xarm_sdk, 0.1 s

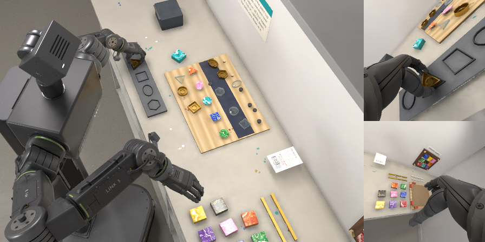R 473 -165 450, 0 0 -100, 100 0 0, 81, tips 13 -10 103, 18 89 104, 3 90 105, -11 90 102, -24 88 86. L 73 551 32, 1 0 -100, -83 -56 -1, 39, tips 13 -11 105, 21 -62 106, 4 -64 105, -9 -36 47, -18 -35 43. Base. Camera 598 -602 1531, -14 51 -85, 97 24 -2
right.set_servo_cartesian([472.6, -165.2, 449.6, -179.9, 0.0, 89.9])
right.set_gripper_position(850)
right.move_thumb(12.6, -10.4, 103.3)
right.move_index(17.7, 89.0, 104.3)
right.move_middle(3.3, 89.6, 105.3)
right.move_ring(-10.5, 89.9, 102.2)
right.move_little(-23.7, 87.8, 85.8)
left.set_servo_cartesian([73.0, 551.1, 32.0, -179.5, 0.0, -55.9])
left.set_gripper_position(416)
left.move_thumb(12.7, -10.8, 104.5)
left.move_index(20.5, -61.6, 105.7)
left.move_middle(4.4, -64.1, 105.3)
left.move_ring(-8.7, -36.1, 47.4)
left.move_little(-18.1, -35.1, 43.2)
base.move(0.0, 0.0, 0.0)

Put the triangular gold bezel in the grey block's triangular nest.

right.set_servo_cartesian([472.5, -165.2, 449.6, -179.8, 0.0, 89.9])
left.set_servo_cartesian([72.5, 550.7, 31.5, -179.5, 0.1, -55.9])
left.set_gripper_position(495)
left.move_thumb(12.7, -6.8, 104.5)
left.move_index(19.5, -66.6, 105.7)
left.move_middle(4.4, -69.1, 105.3)
left.move_ring(-8.9, -35.5, 46.9)
left.move_little(-17.8, -35.1, 43.2)
base.move(-0.1, 0.0, 0.0)
